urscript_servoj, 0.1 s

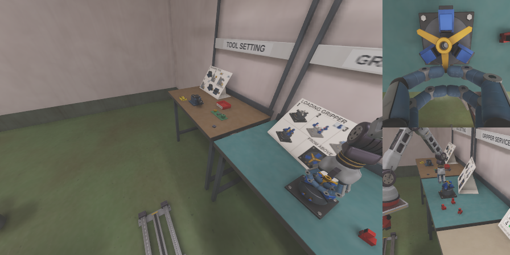R joints 1 30 113 1 37 116, 758 -10 125, 1 1 -100, -46 -89 -1, 3, tips 18 -10 131, 18 9 131, -18 6 130, -18 -6 130. Torso joints 474. Base. Camera 250 241 609, 65 47 -60, 59 -81 0
servoj([0.0248, 0.5241, 1.9667, 0.0151, 0.6417, 2.0159])
rq_move(249)
set_thumb([0.018, -0.010, 0.131])
set_index([0.018, 0.009, 0.131])
set_middle([-0.018, 0.006, 0.130])
set_ring([-0.018, -0.006, 0.130])
set_torso([0.474])
set_base([0.000, 0.000, 0.0000])

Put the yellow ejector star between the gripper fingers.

servoj([0.0257, 0.5142, 1.9928, 0.0145, 0.5964, 2.0195])
rq_move(255)
set_thumb([0.018, -0.004, 0.127])
set_index([0.018, 0.000, 0.126])
set_middle([-0.018, -0.001, 0.126])
set_ring([-0.018, 0.001, 0.125])
set_base([0.000, 0.000, -0.0001])
